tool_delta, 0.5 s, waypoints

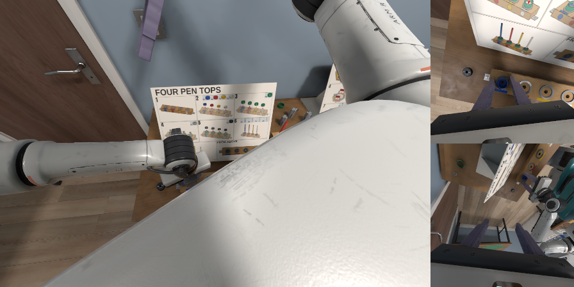R -173 169 379, -42 79 -45, 42 -27 -87, 77. L -90 508 180, -7 99 13, 90 0 44, 44. Base. Head -34 57. Camera 557, 0 83 55, 100 0 0

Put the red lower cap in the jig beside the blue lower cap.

R673447439523554475482 L500500500 B500500500 E501500
